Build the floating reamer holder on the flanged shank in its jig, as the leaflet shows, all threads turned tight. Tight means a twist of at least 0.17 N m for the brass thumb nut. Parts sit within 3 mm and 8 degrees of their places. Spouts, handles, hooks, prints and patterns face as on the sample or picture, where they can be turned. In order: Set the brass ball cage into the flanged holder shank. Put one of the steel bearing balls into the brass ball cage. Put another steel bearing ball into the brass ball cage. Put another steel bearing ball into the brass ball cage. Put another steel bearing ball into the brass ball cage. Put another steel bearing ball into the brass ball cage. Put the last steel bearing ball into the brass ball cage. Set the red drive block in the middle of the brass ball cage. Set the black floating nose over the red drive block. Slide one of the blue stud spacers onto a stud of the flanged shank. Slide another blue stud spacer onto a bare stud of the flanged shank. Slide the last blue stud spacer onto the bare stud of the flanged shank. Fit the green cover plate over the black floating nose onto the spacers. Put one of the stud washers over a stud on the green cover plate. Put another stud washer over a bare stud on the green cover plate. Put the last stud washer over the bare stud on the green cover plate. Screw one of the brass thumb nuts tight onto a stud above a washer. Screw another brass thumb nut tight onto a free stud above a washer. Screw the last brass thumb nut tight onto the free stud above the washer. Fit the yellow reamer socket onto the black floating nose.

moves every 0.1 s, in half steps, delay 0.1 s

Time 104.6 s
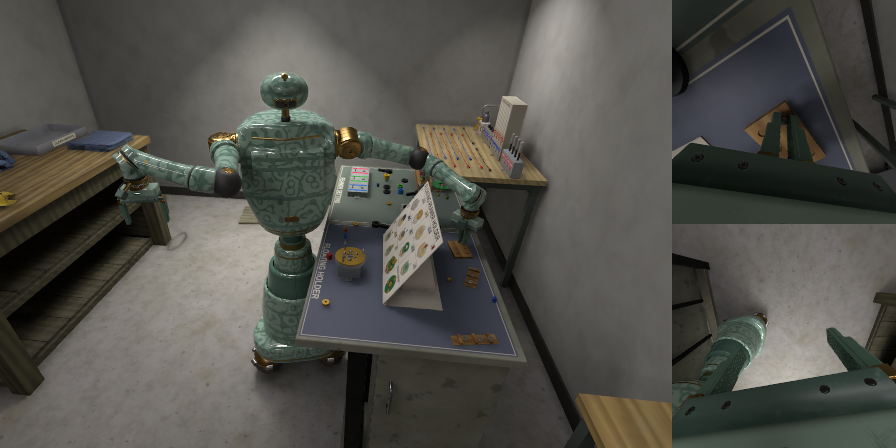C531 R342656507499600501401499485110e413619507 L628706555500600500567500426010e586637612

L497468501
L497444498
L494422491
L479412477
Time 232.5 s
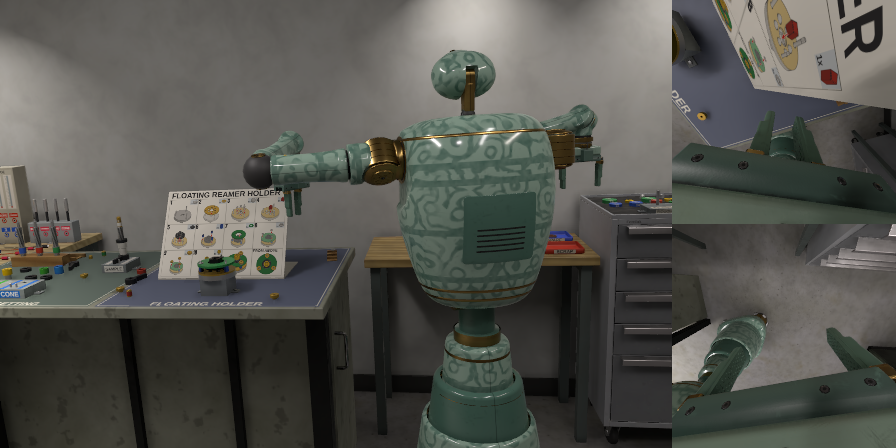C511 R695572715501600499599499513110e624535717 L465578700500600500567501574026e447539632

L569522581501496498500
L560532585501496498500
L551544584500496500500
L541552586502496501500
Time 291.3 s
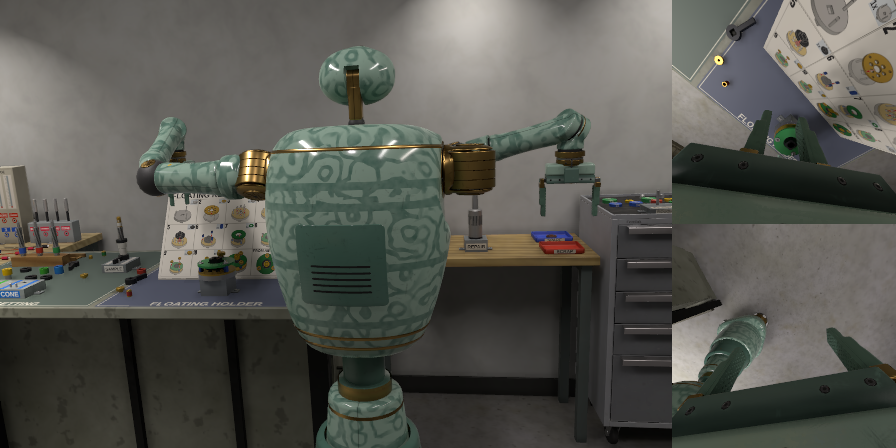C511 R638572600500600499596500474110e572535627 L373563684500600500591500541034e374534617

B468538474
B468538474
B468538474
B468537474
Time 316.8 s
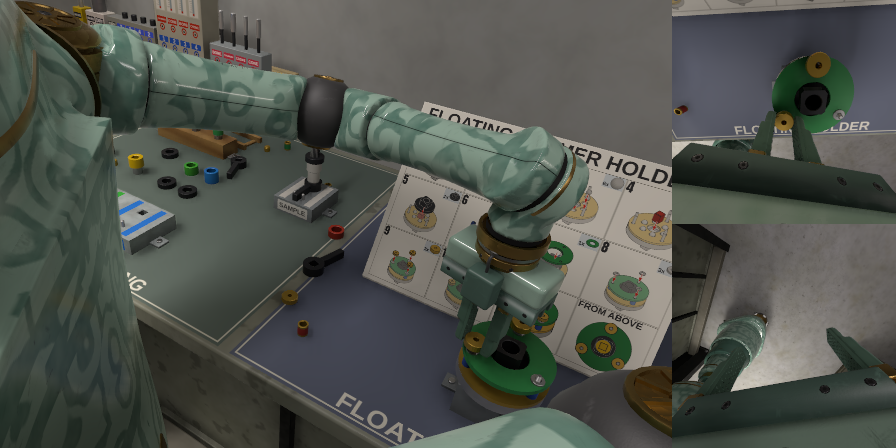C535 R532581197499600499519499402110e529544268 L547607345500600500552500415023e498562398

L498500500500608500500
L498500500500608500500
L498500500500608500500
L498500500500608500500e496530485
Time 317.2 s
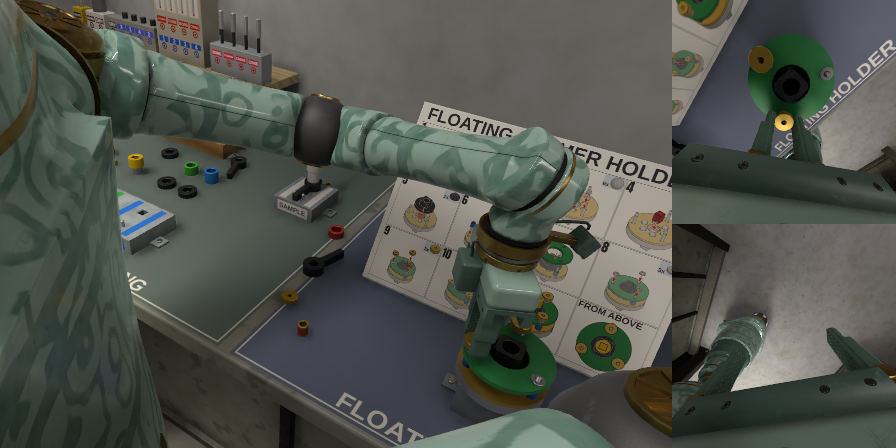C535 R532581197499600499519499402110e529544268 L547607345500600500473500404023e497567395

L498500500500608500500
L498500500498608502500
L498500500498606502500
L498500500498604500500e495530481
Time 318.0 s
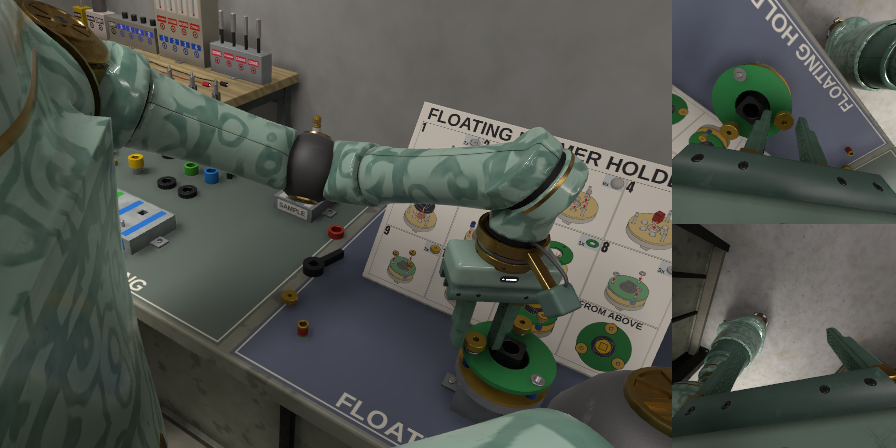C535 R532581197499600499519499402110e529544268 L547607346500600500400500504031e495577390

hold
hold
hold
L500500500500472500500
L500500500500442500500
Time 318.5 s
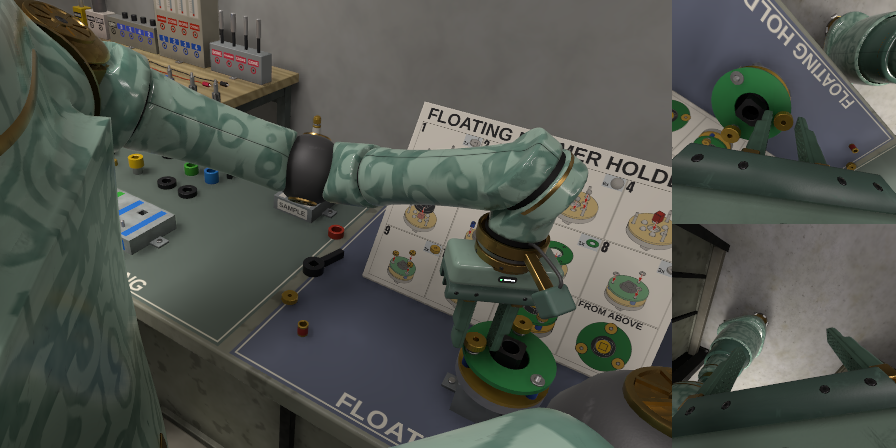C535 R532581197499600499519499402110e529544268 L547607346500600500400500504031e495577390

L500498500500418500500e504484513
L498498500500402500500
L498498500500396500500
L500498500500392498500
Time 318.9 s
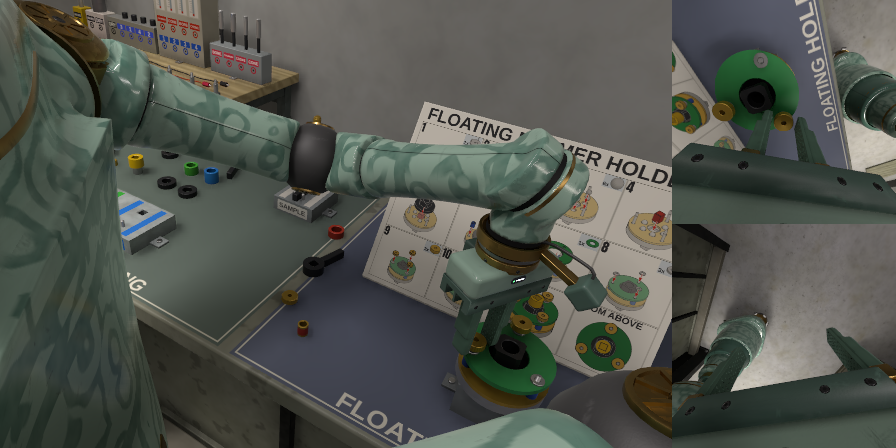C535 R532581197499600499519499402110e529544268 L547607345500600500420500441031e496572393

L500500500500392500500e502476512
L498498500500392500500
L498498500500394500500
L500498500500394500500
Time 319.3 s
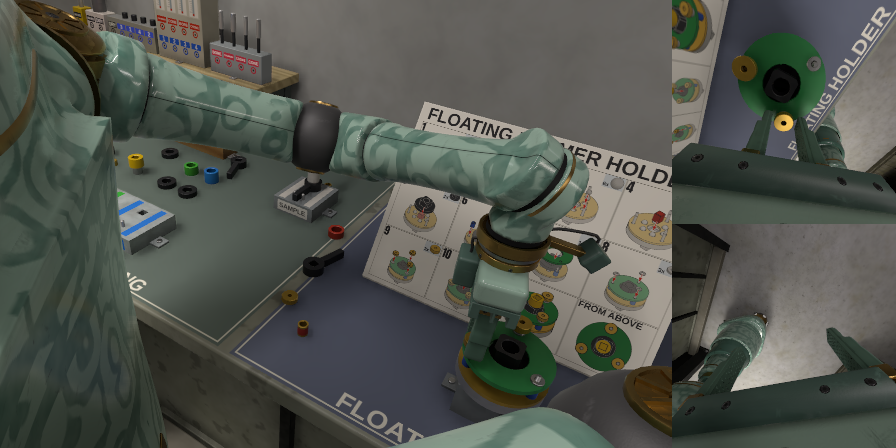C535 R532581197499600499519499402110e529544268 L547607345500600500488500401031e497566396

L500498500500392500500e505478509
L500498500502392500500
L498500500502392500500
L500498500500392500500
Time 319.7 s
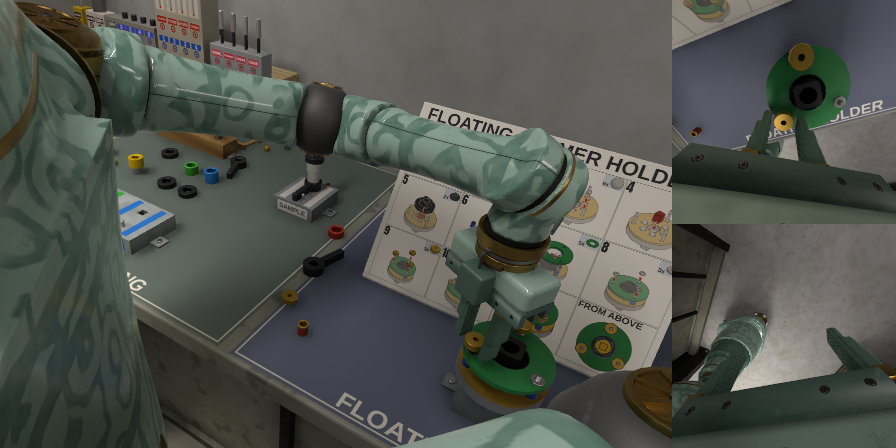C535 R532581197499600499519499402110e529544268 L547607345500600500556500417031e498562398

L498498500500394500500
L498498502500392500500
L500500500500392500500e501480504
L500498500500394500500
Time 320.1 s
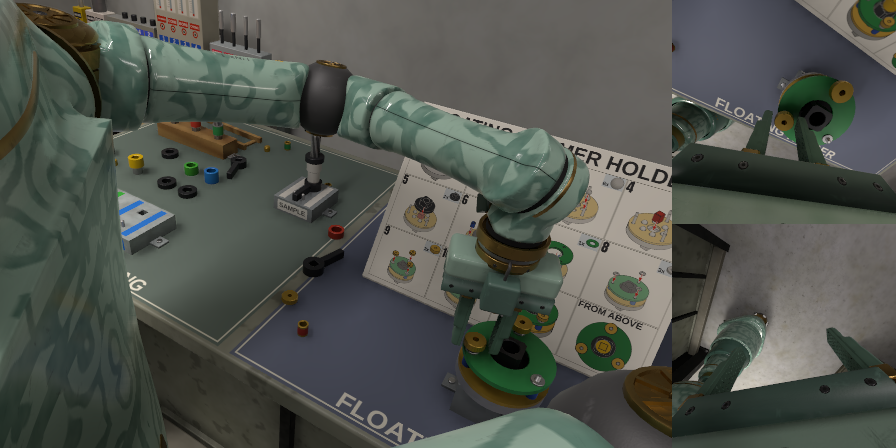C535 R532581197499600499519499402110e529544268 L547607346500600500600500494031e499555399

L498498500500394500500
L498498500500392500500
L500498500500392500500
L500498500500394500500
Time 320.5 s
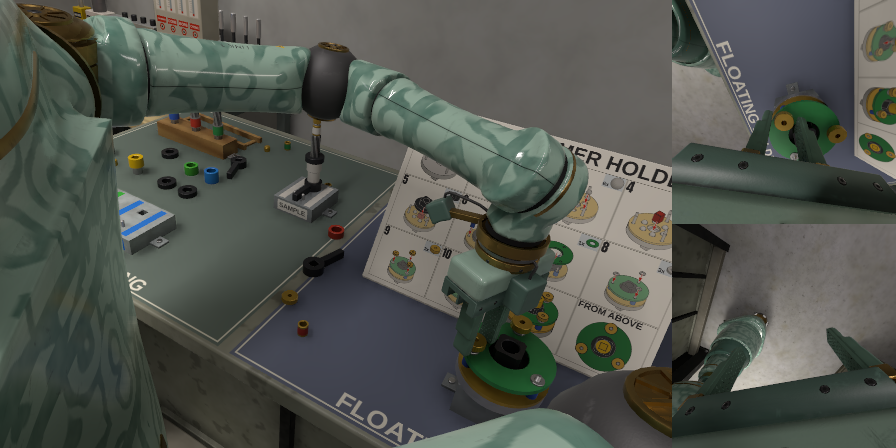C535 R532581197499600499519499402110e529544268 L547607345500600500573500568031e499549400

L498500500500392500500
L498500500500392500500
L500498500500392500500
L500498500500394500500
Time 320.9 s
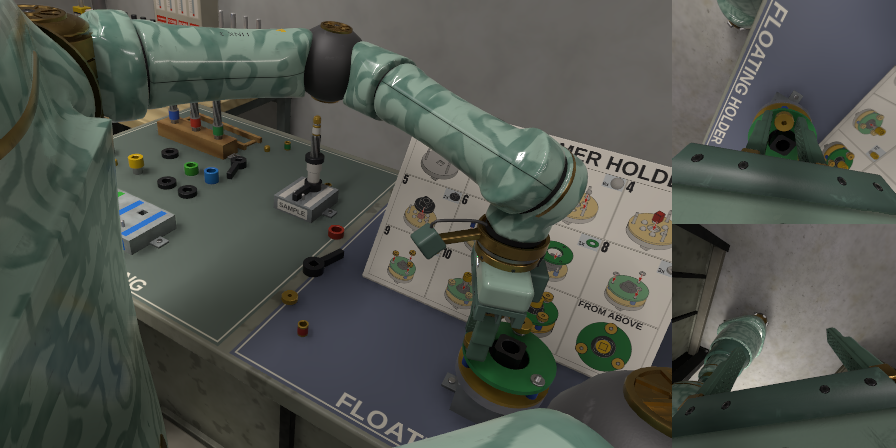C535 R532581197499600499519499402110e529544268 L547607346500600500501500600031e500543400

L498498500500394500500
L498498500500396500500
L500498500500412500500e503484494
L500498500500430500500
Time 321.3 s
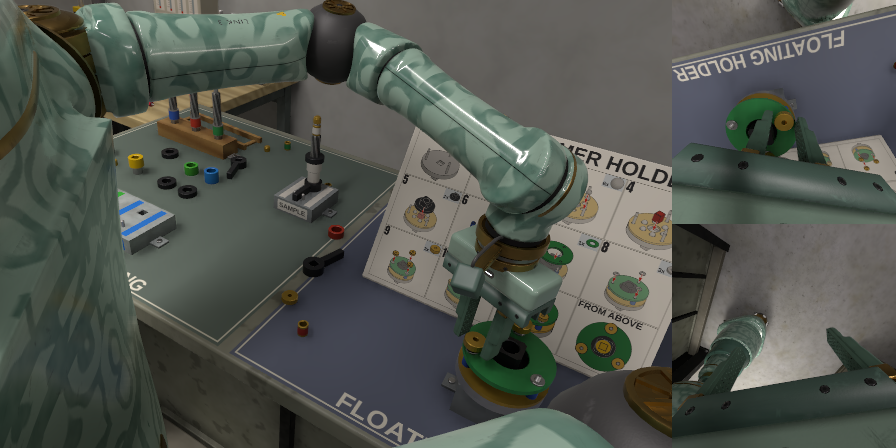C535 R532581197499600499519499402110e529544268 L547607346500600500430500572031e500538399

L498500500500460500500
hold
hold
L500498500500502500469
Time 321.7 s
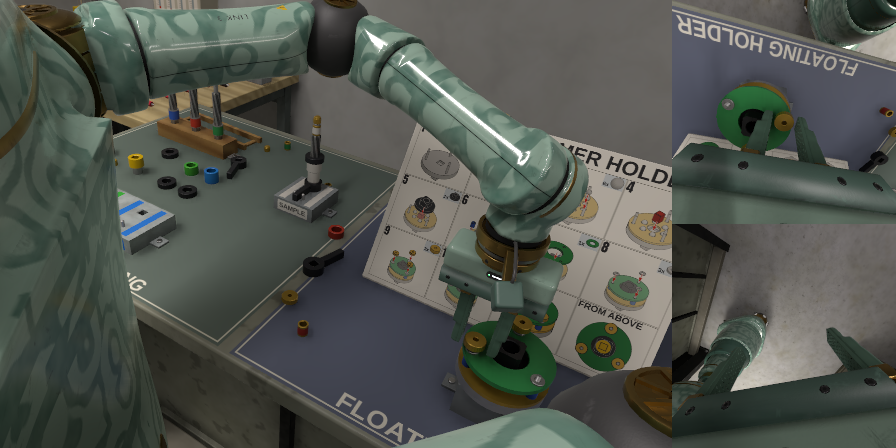C535 R532581197499600499519499402110e529544268 L547607345500600500415500552031e500537398

hold
L498498500500500500500
hold
hold
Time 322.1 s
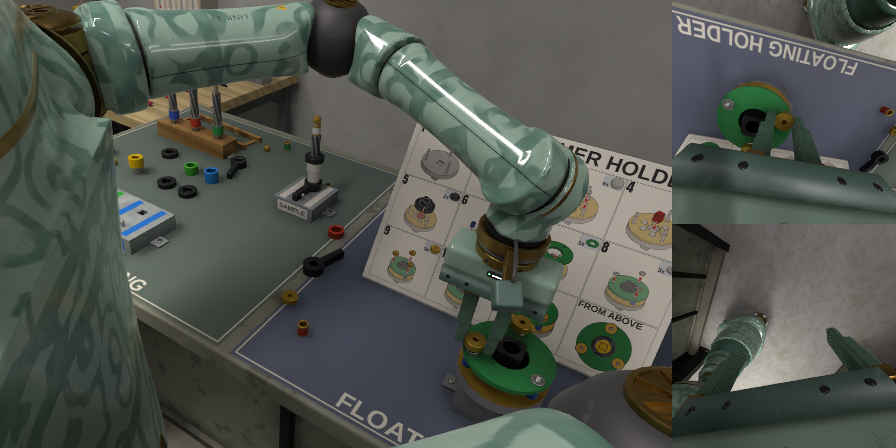C535 R532581197499600499519499402110e529544268 L547607346500600500415500552024e500537398

hold
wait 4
L498498498500528500500
L498498498500558500500
L498498500500582500500
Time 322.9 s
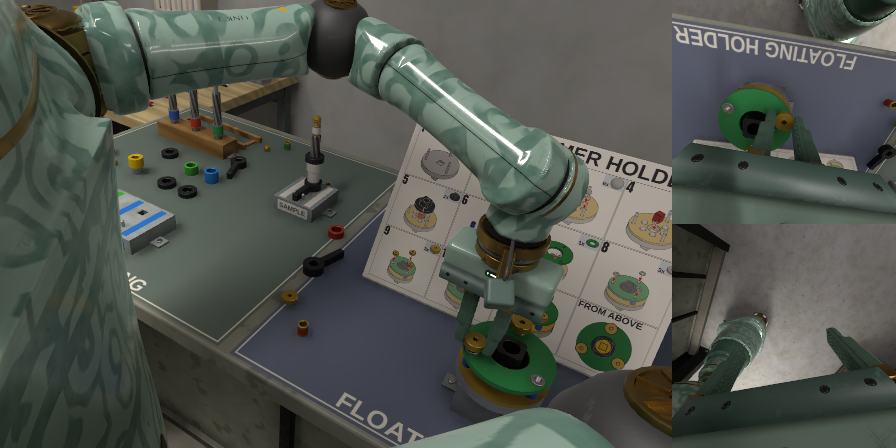C535 R532581197499600499519499402110e529544268 L547607346500600500427500569024e500538399

L498498500500598500500
L498498500500606500500
L498498500500608500500
L496498499500608502500
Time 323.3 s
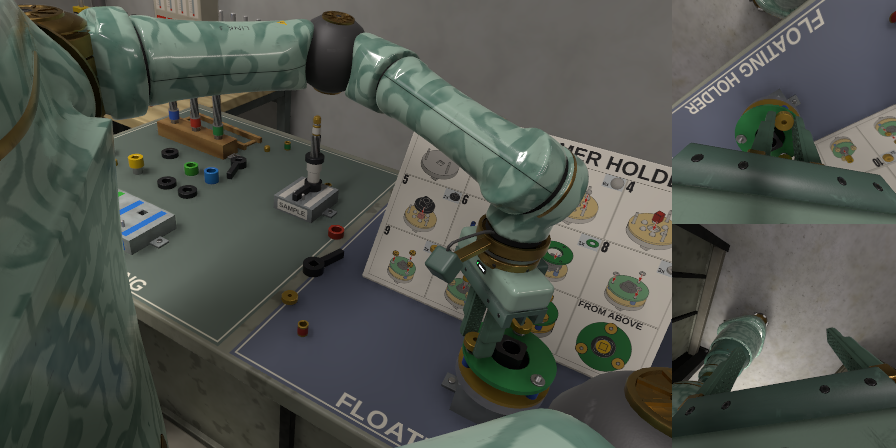C535 R532581197499600499519499402110e529544268 L547607345500600500496500600024e500544400

L496498499500608502500
L496498499500608500500
L498500500498608500500
L498500500500608502500
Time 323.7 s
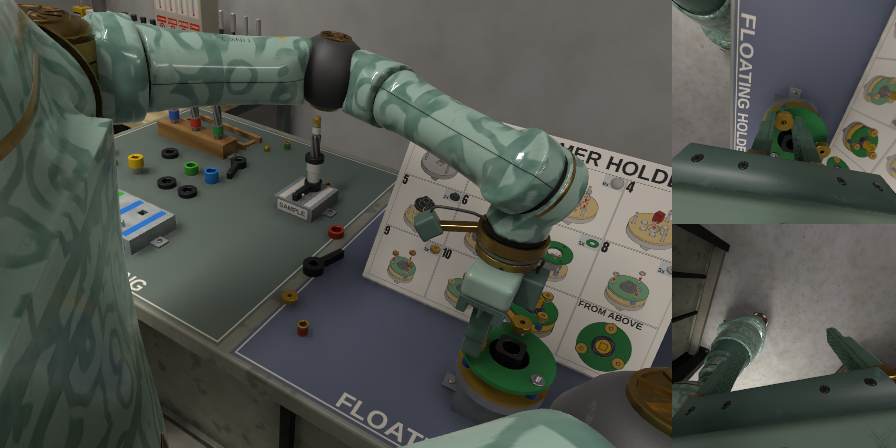C535 R532581197499600499519499402110e529544268 L547607345500600500570500571024e499549400

L498500500500608502500
L498500500500608500500
L498500500500608500500e497532495
L498500500500608500500
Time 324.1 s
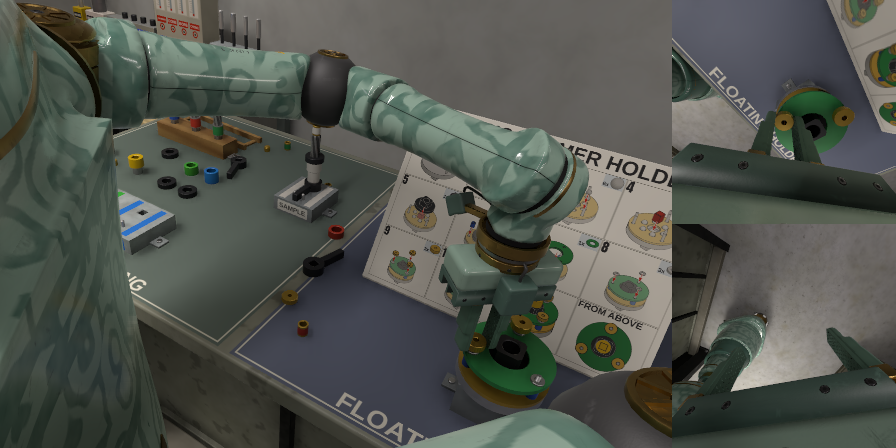C535 R532581197499600499519499402110e529544268 L547607345500600500600500498024e499555399

L498500500500608500500
L498500500500608500500
L498500500500608500500
L498500500500610502500
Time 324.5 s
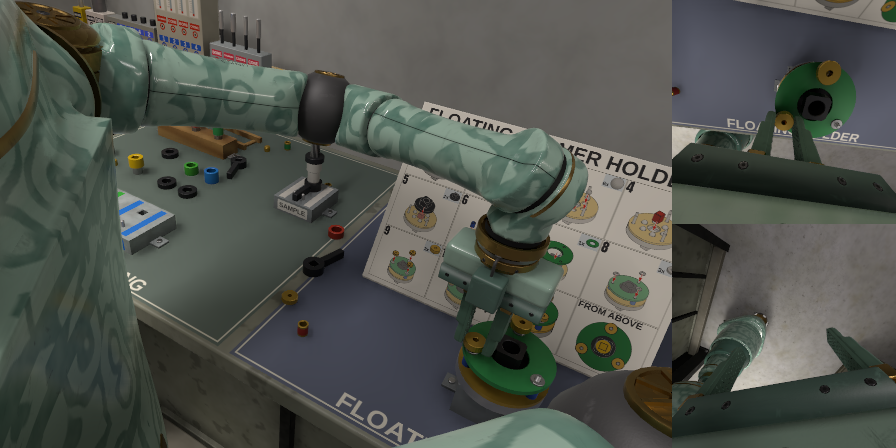C535 R532581197499600499519499402110e529544268 L547607345500600500567500426024e498561398

L498500500500608502500e495532489
L498500500498608500500
L498500500498608500500
L498500500500608500500
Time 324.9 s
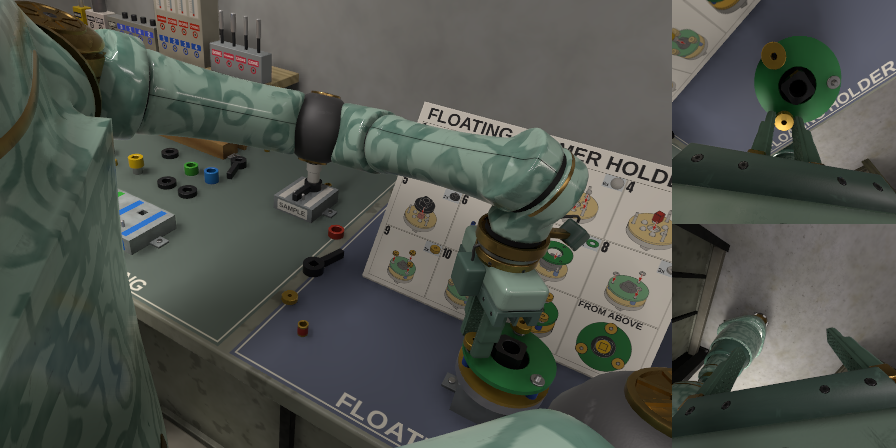C535 R532581197499600499519499402110e529544268 L547607346500600500491500400024e497567396

L498500498500608500500
L498500498500608500500e494530485
L498500498498608502500
L498500498498608502500
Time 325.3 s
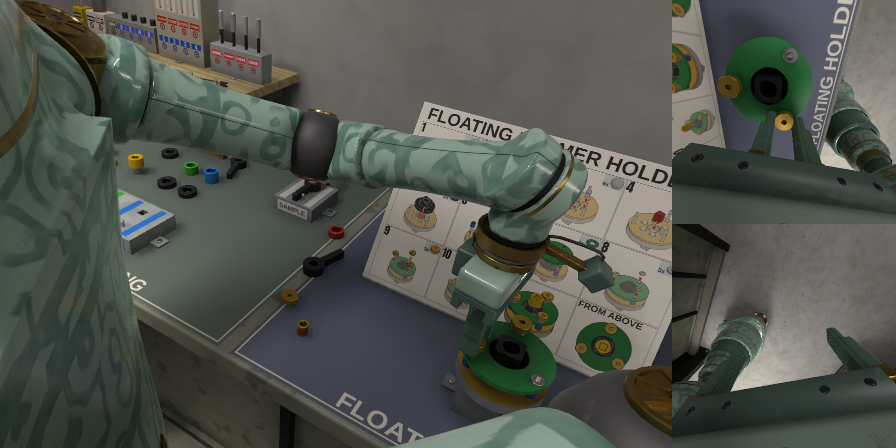C535 R532581197499600499519499402110e529544268 L547607346500600500422500438024e496572393

L498500498498606500500e495530481
L498500498498590500500
L496500497500570500510
L496500497500540500508
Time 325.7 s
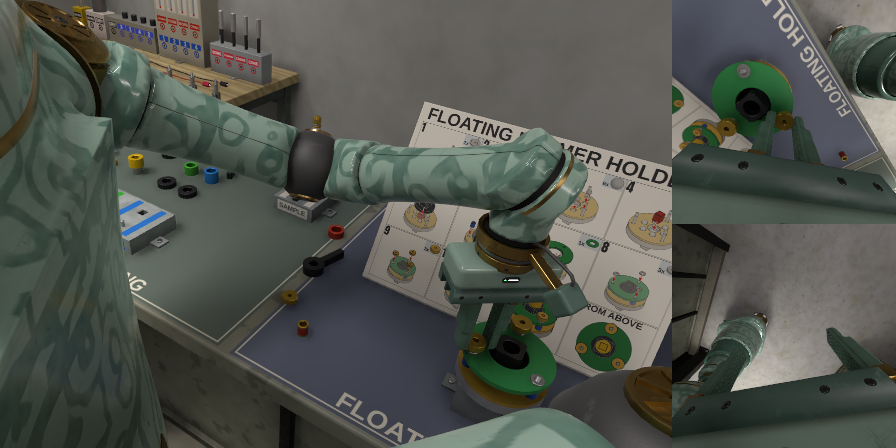C535 R532581197499600499519499402110e529544268 L547607346500600500400500495024e495576390

hold
L500500500
hold
hold
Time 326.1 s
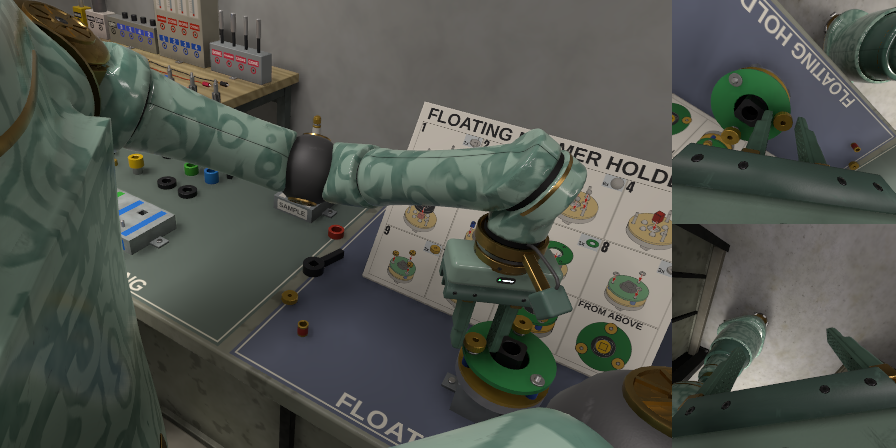C535 R532581197499600499519499402110e529544268 L547607345500600500400500507031e495577390

hold
L498500500500472500500
L498500500500442500500
L500500502500418500500e504484513
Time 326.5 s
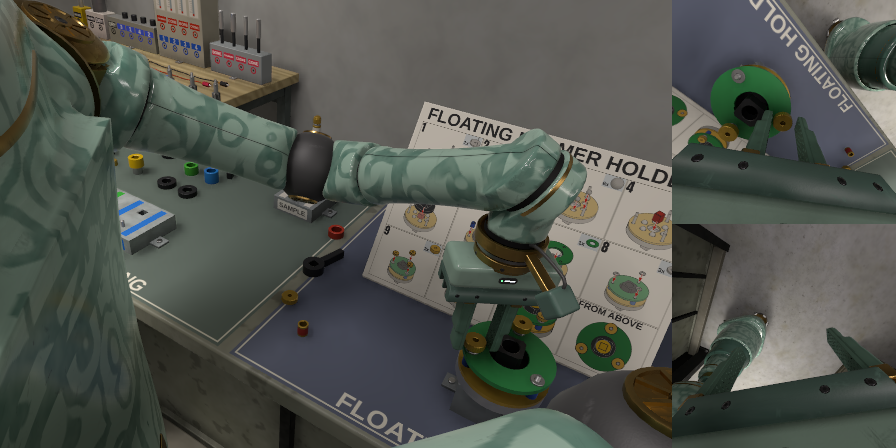C535 R532581197499600499519499402110e529544268 L547607345500600500401500486031e496576391

L500500502500402500500
L500500502500394500500
L500500500500392500500
L500498500500392500500e505474511
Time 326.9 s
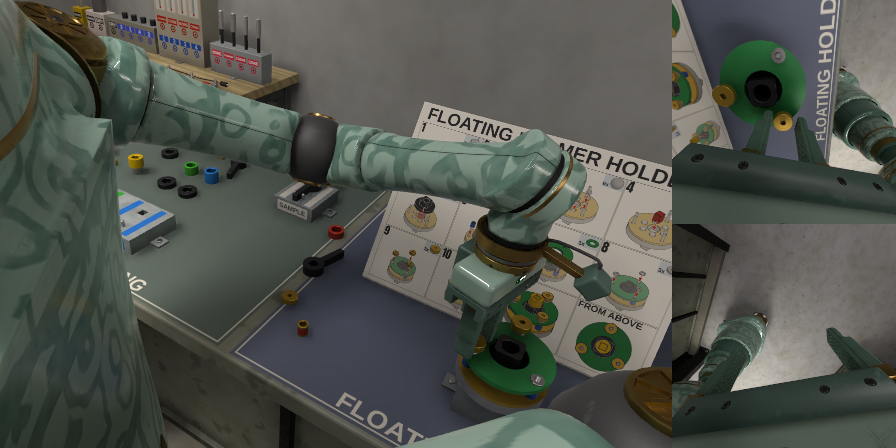C535 R532581197499600499519499402110e529544268 L547607345500600500439500421032e497570395

L500496500500392500500
L498498500500392500500
L498498500500392500500
L500498500500392500500
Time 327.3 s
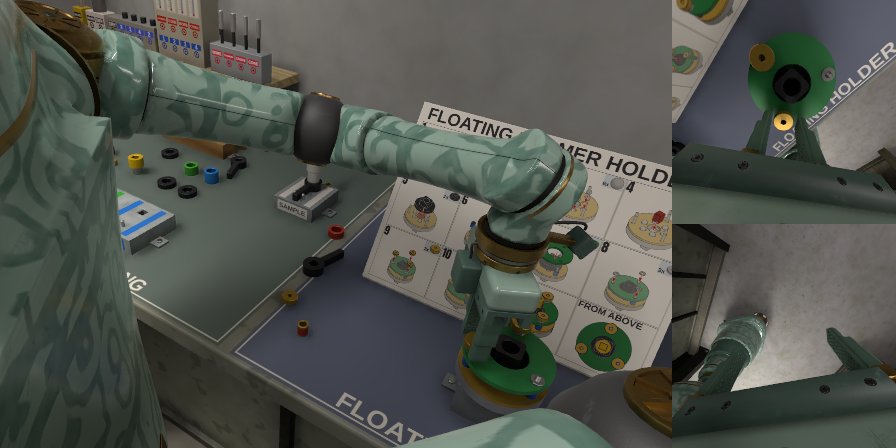C535 R532581197499600499519499402110e529544268 L547607345500600500517500401032e497564397

L500498500502392500500e503478506
L498498500502392500500
L498498500500392500500
L500498502500392500500
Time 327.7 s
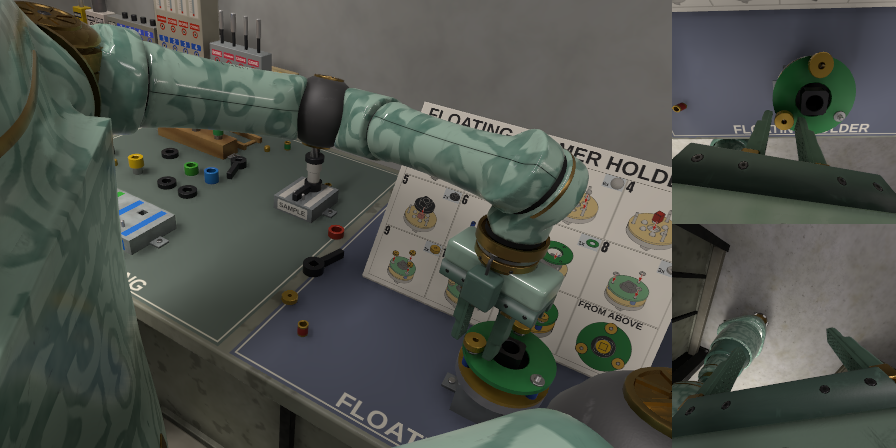C535 R532581197499600499519499402110e529544268 L547607345500600500583500445032e498559399

L500498500500394500500
L498498500500392500500
L498498500500392500500
L500498500500392500500
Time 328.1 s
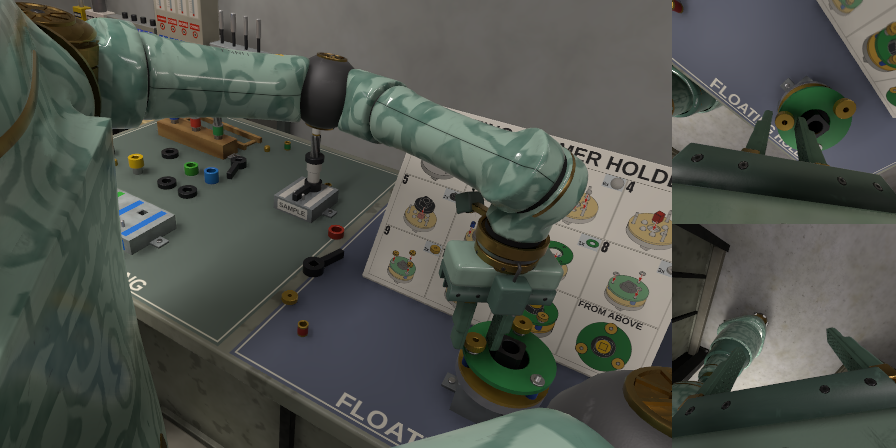C535 R532581197499600499519499402110e529544268 L547607345500600500597500523032e499553400

L500498500500392500500e502480502
L498500500500392500500
L498498500500392500500
L500498500500392500500
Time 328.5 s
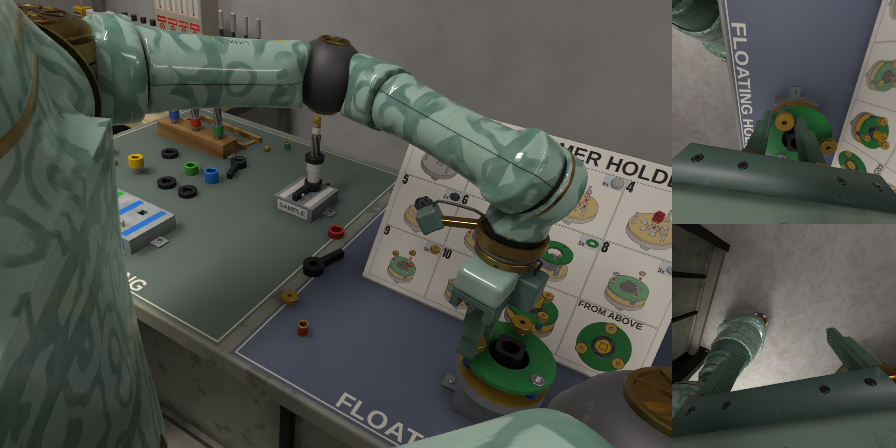C535 R532581197499600499519499402110e529544268 L547607345500600500550500587032e499548400

L500498500500392500500
L498498500500392500500
L498498500500392500500
L498498500500392500500
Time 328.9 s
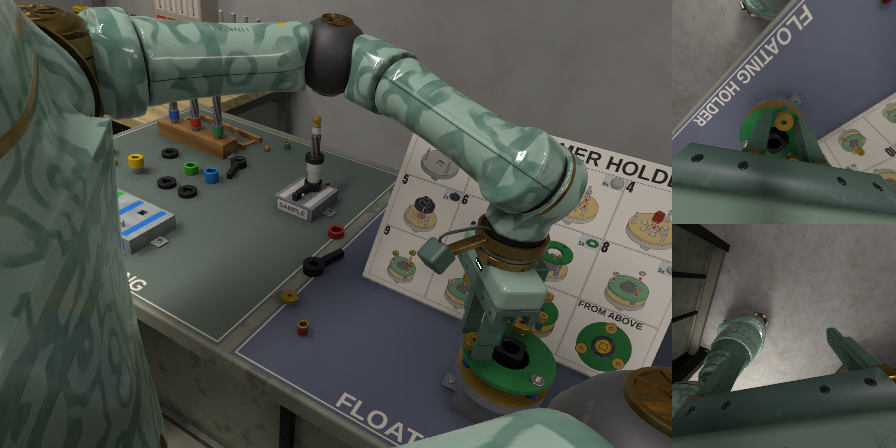C535 R532581197499600499519499402110e529544268 L547607345500600500471500596032e500541400

L500498500500396500500
L500498500500410500500
L500498500500430500500
L498500500500462500500
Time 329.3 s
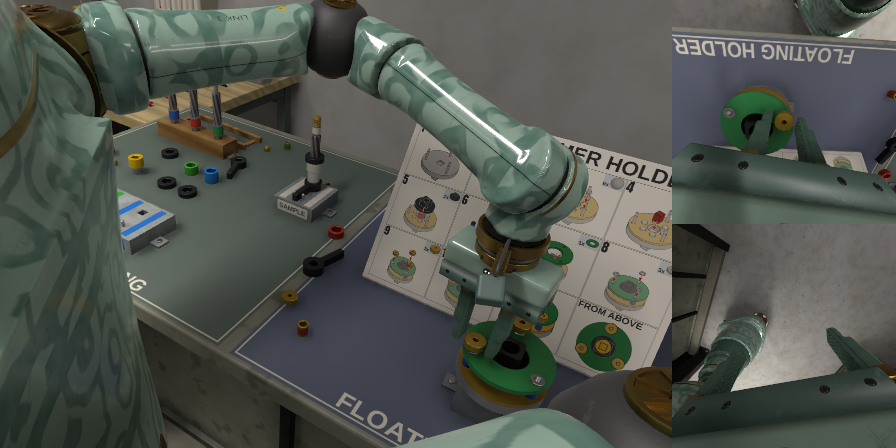C535 R532581197499600499519499402110e529544268 L547607345500600500417500557032e500536398

L498498500500488500500
hold
L500500500500500500469
hold
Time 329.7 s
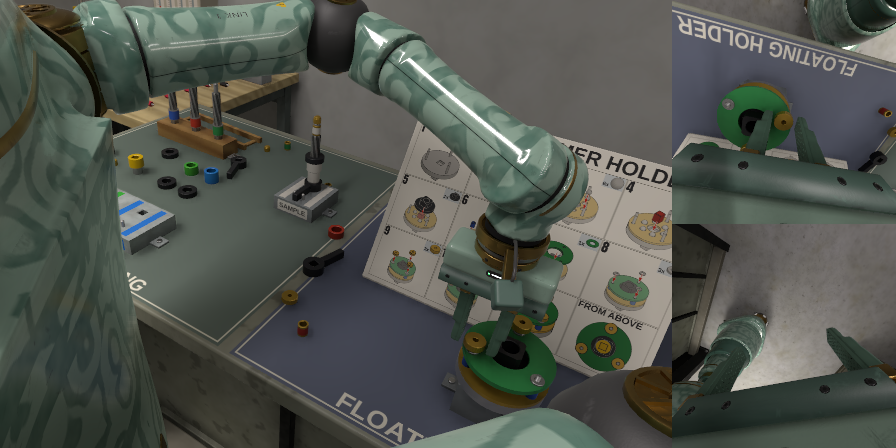C535 R532581197499600499519499402110e529544268 L547607345500600500414500552032e500536398

hold
hold
hold
hold
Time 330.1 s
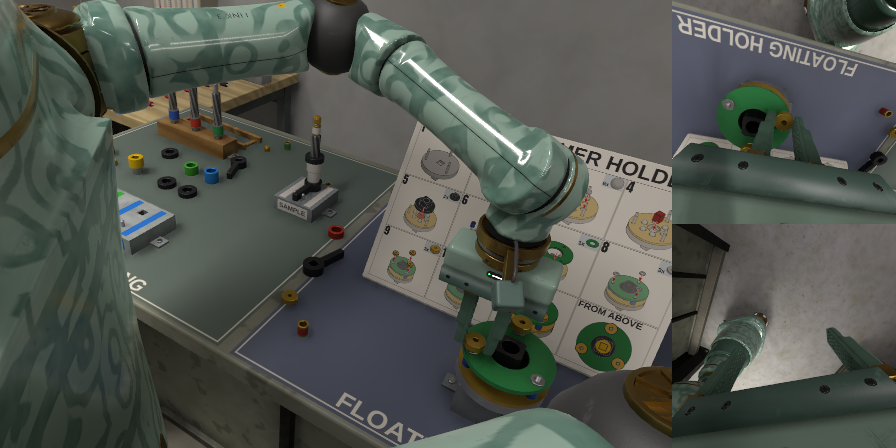C535 R532581197499600499519499402110e529544268 L547607345500600500414500552024e500536398

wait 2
L498498500500528500500
L498498500500558500500
L498498500500582500500
L498498500500600500500
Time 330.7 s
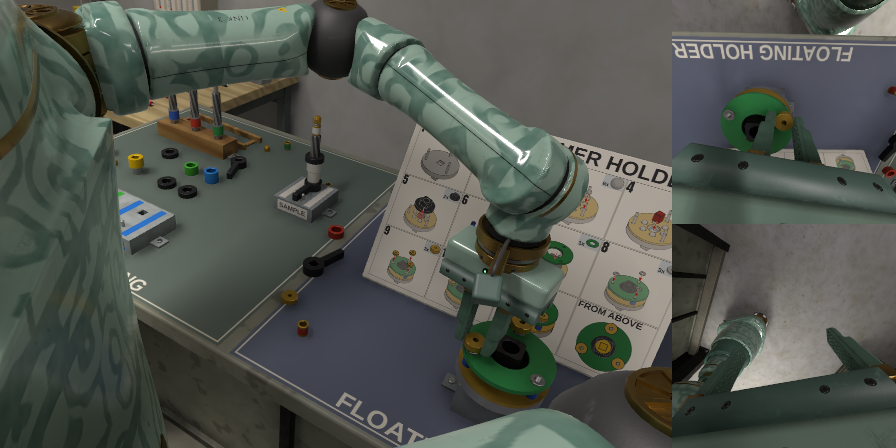C535 R532581197499600499519499402110e529544268 L547607345500600500440500580024e500539399

L498498500500608500500
L498498500500608500500
L498500500500608500500
L498500500500608500500
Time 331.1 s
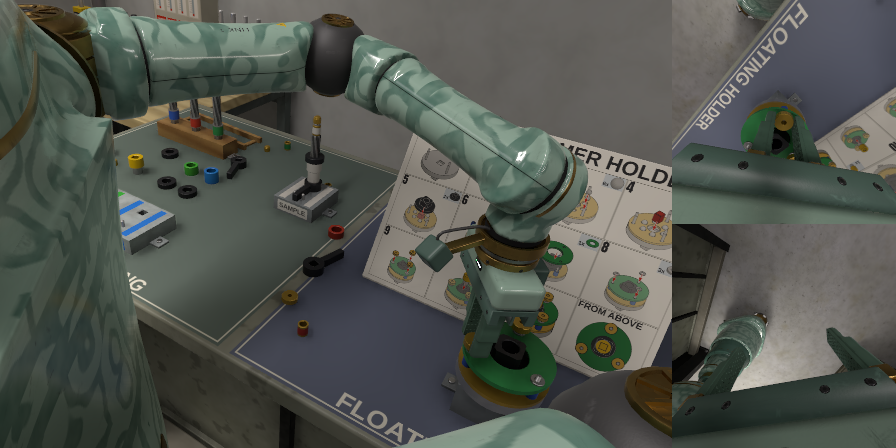C535 R532581197499600499519499402110e529544268 L547607346500600500517500599024e500544400

L498500500500608502500
L498500498500608502500e496536499
L498500498498608500500
L498500498498608500500
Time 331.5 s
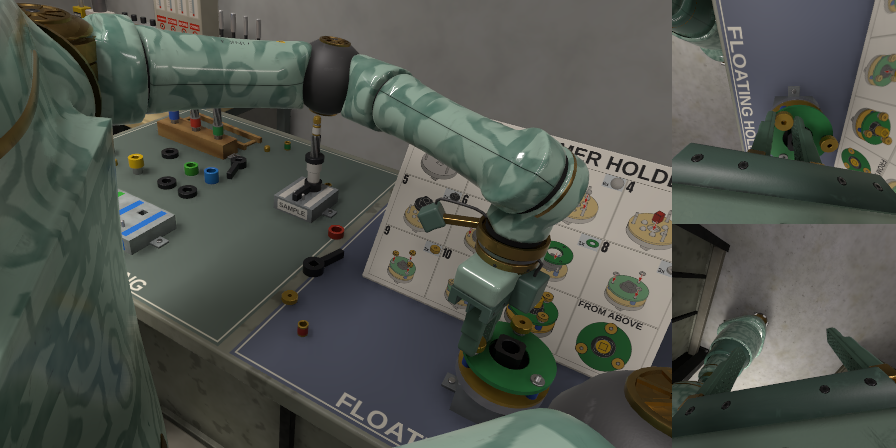C535 R532581197499600499519499402110e529544268 L547607346500600500583500555024e499551400

L498500498500608500500
L498500498500608500500
L498500498500608502500
L498500498500608502500
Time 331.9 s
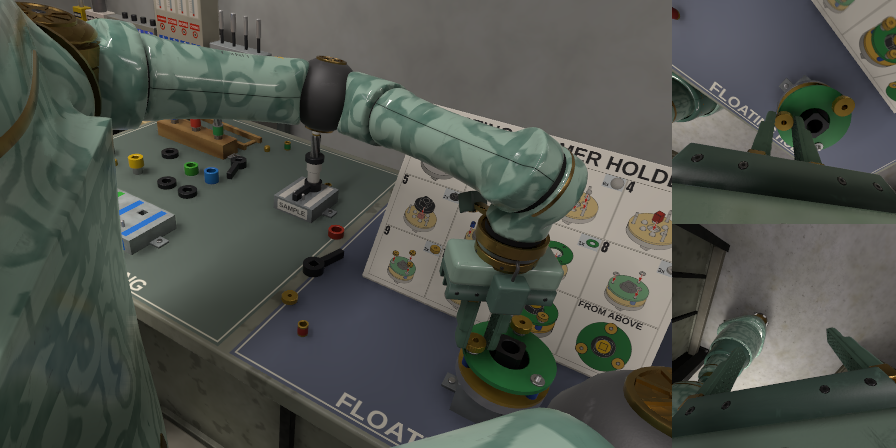C535 R532581197499600499519499402110e529544268 L547607346500600500597500477024e498556399

L498500498500608500500
L496500497498608500500
L496500497498610502500e495532491
L496500497500608502500
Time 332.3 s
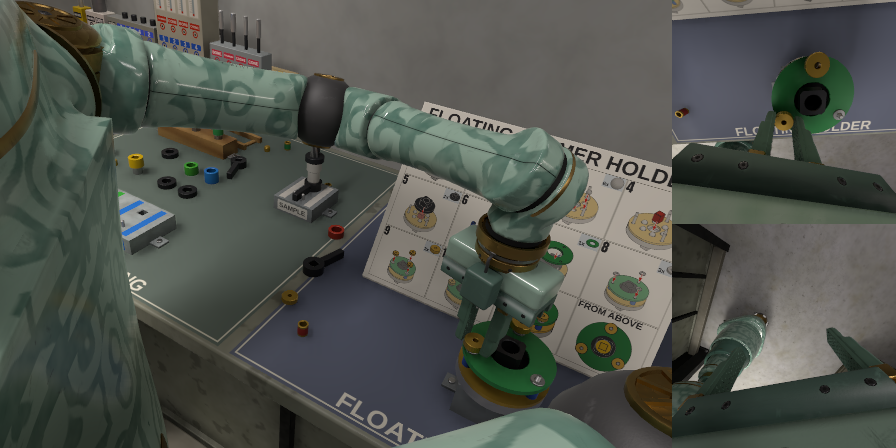C535 R532581197499600499519499402110e529544268 L547607346500600500550500413024e498562398

L496500497500608500500
L496500499498608500500
L496500499498608500500
L496500499500610500500e496532485
